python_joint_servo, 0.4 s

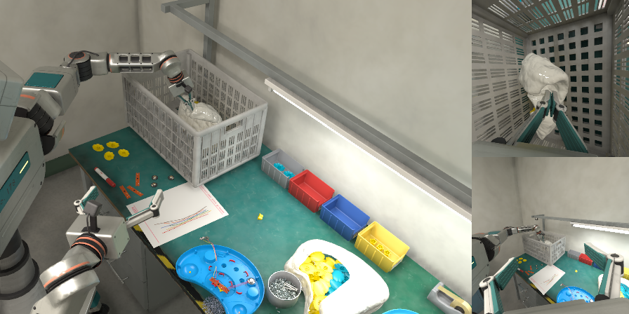R joints 71 45 -24 111 -80 74 -48, 479 -119 610, 12 98 -13, 98 -9 20, 144. L joints 126 92 -123 79 -122 81 -96, 493 806 207, 35 20 -92, -81 -43 -40, 0. Torso joints 282. Camera 710 -816 1346, 0 76 -65, 99 8 9
right.servo_j([1.239, 0.784, -0.425, 1.942, -1.404, 1.294, -0.843])
right.gripper.move(0.144)
left.servo_j([2.206, 1.602, -2.151, 1.387, -2.126, 1.416, -1.669])
left.gripper.move(0.000)
torso.move(0.282)

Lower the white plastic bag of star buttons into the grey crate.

left.servo_j([2.117, 1.545, -2.199, 1.328, -1.999, 1.370, -1.669])
